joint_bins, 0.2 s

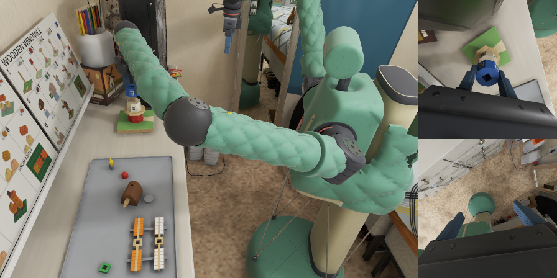R joints -12 133 47 124 -41 87 -125, 493 -228 1238, 0 0 -100, 0 -100 0, 110. L joints 118 27 -101 86 114 -94 -61, 824 56 1138, 0 1 -100, -88 48 0, 45. Torso joints 526. Base. Camera 404 1045 1714, 9 -79 -61, -99 -15 5

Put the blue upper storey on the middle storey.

128 128 128 128 128 128 128 255 126 129 125 131 127 133 129 85 128 128 128 128
